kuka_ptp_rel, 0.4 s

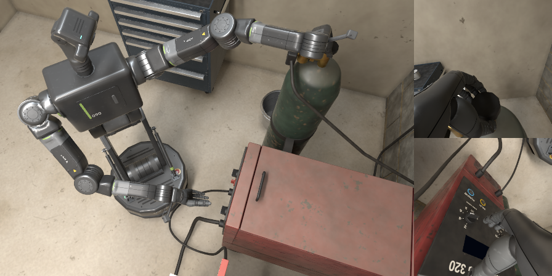R joints 42 -4 -70 58 -129 36 -1, 500 216 848, 54 83 -13, -24 0 -97, 96, tips 15 -12 123, 21 106 124, 4 106 125, -13 107 122, -28 104 102. L joints -33 123 30 40 59 -100 116, 318 810 1365, 14 50 -86, 86 -49 -15, 52, tips 15 -14 124, 21 -81 126, 4 -81 126, -13 -73 122, -28 -75 109. Torso joints 396. Camera 803 91 2205, -40 18 -90, 46 89 -2

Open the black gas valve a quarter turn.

R: PTP_REL {A1 -0.09, A2 0.23, A3 0.01, A4 0.49, A5 -0.26, A6 0.16, A7 0.30}
L: PTP_REL {A1 -0.13, A2 0.23, A3 0.07, A4 -0.40, A5 0.09, A6 0.02, A7 -0.24}
L: GRIP(39.4)
L: SET_thumb({thumb_x -7.8, thumb_y 38.1, thumb_z 10.9})
L: SET_index({index_x 0.5, index_y -22.9, index_z 4.8})
L: SET_middle({middle_x -0.3, middle_y -13.5, middle_z 3.4})
